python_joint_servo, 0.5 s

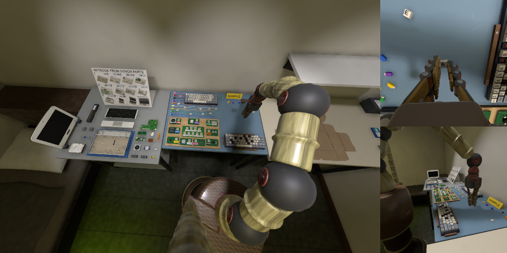R joints -7 32 32 72 0 43 72, 690 81 83, 1 0 -100, -91 -42 -1, 14. Torso joints 249. Base. Camera 36 222 919, 40 21 -90, 46 -89 0
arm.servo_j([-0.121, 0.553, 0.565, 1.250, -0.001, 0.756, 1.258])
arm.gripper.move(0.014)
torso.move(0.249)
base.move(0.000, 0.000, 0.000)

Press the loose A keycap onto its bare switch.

arm.servo_j([-0.169, 0.286, 0.701, 1.566, 0.002, 0.582, 0.488])
arm.gripper.move(0.010)
